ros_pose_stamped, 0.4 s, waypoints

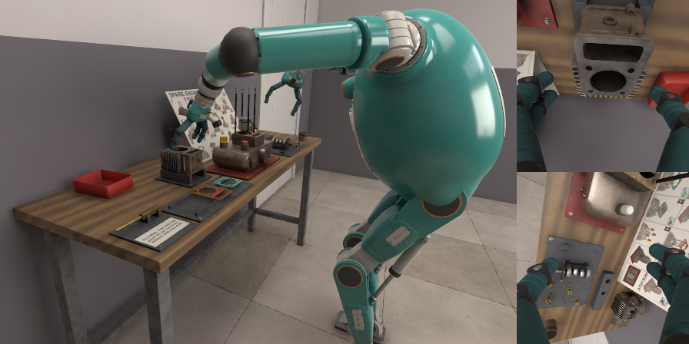R 465 -175 900, 37 14 -92, 85 35 39, 103, tips 0 -61 146, 12 59 147, -12 60 147. L 633 231 812, 48 -1 -88, 0 100 -1, 110, tips 0 64 145, 12 -63 146, -12 -62 147. Base. Camera 7 1038 1063, 39 -86 -33, -91 -42 4
right_pose: {position: {x: 0.4652, y: -0.1749, z: 0.9000}, orientation: {x: 0.546, y: 0.814, z: 0.163, w: 0.116}}
right_gripper: {position: 0.1031}
right_thumb: {thumb_x: 0.0000, thumb_y: -0.0607, thumb_z: 0.1456}
right_index: {index_x: 0.0115, index_y: 0.0594, index_z: 0.1466}
right_middle: {middle_x: -0.0115, middle_y: 0.0595, middle_z: 0.1466}
left_pose: {position: {x: 0.6327, y: 0.2313, z: 0.8123}, orientation: {x: -0.001, y: 0.970, z: -0.004, w: 0.245}}
left_gripper: {position: 0.1098}
left_thumb: {thumb_x: 0.0000, thumb_y: 0.0642, thumb_z: 0.1454}
left_index: {index_x: 0.0115, index_y: -0.0629, index_z: 0.1464}
left_middle: {middle_x: -0.0115, middle_y: -0.0625, middle_z: 0.1467}
base: {forward: 0.0000, left: 0.0000, turn_left: 0.000}

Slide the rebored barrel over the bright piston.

right_pose: {position: {x: 0.4618, y: -0.2399, z: 0.9110}, orientation: {x: 0.219, y: 0.975, z: 0.018, w: 0.022}}
right_gripper: {position: 0.1033}
right_index: {index_x: 0.0115, index_y: 0.0597, index_z: 0.1465}
right_middle: {middle_x: -0.0115, middle_y: 0.0598, middle_z: 0.1465}
left_pose: {position: {x: 0.6378, y: 0.2393, z: 0.8083}, orientation: {x: 0.003, y: 0.966, z: -0.002, w: 0.258}}
left_gripper: {position: 0.1105}
left_thumb: {thumb_x: 0.0000, thumb_y: 0.0638, thumb_z: 0.1457}
left_index: {index_x: 0.0115, index_y: -0.0627, index_z: 0.1465}
left_middle: {middle_x: -0.0115, middle_y: -0.0628, middle_z: 0.1466}
base: {forward: -0.0002, left: -0.0001, turn_left: 0.000}
